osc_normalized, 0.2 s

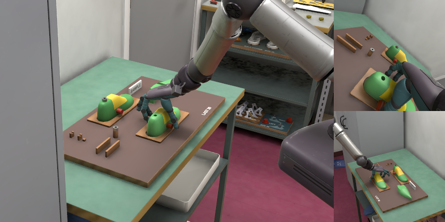R 621 212 48, 7 5 -100, 82 57 9, 71, tips 16 -28 115, 29 57 121, 1 58 117, -12 114 118, -28 110 99. Camera -505 904 784, 74 -48 -47, -52 -85 6

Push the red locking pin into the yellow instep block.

[0.000, 0.037, 0.139, -0.002, 0.001, 0.014, -1.00, -0.009, -0.039, -0.046, -0.017, 0.295, -0.014, -0.013, 0.279, 0.012, 0.000, 0.076, -0.062, -0.010, 0.061, -0.067]
